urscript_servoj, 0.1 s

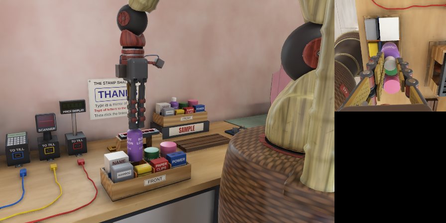R joints -16 -2 34 110 -1 37 -55, 455 119 995, 1 -1 -100, 95 -32 2, 22. Torso joints 257. Camera -69 573 1179, 64 -74 -22, -75 -66 1
servoj([-0.2781, -0.0306, 0.6015, 1.9152, -0.0165, 0.6403, -0.9552])
rq_move(212)
set_torso([0.257])

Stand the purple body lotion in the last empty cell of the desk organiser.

servoj([-0.2767, -0.0281, 0.6031, 1.9142, -0.0163, 0.6371, -0.9571])
rq_move(217)
